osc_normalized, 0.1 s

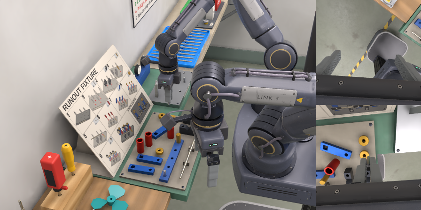R 439 -97 903, 0 1 -100, -3 -100 -1, 6. L 210 415 1110, 0 0 -100, 42 -91 0, 110. Base. Camera 102 1078 1775, 25 -76 -59, -96 -28 -4

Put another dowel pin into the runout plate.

[0.037, -0.147, 0.000, 0.000, 0.000, 0.000, 0.99, 0.000, 0.000, 0.000, 0.000, 0.000, 0.000, -1.00, 0.000, 0.000, 0.000]
